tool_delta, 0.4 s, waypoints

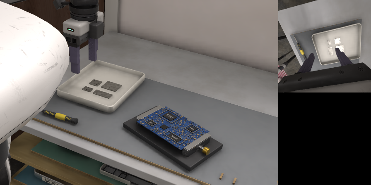R -109 454 884, 0 100 0, 43 0 90, 70. Camera 562, 3 52 85, 100 -7 0

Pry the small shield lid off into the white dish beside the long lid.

R500497498500500500500
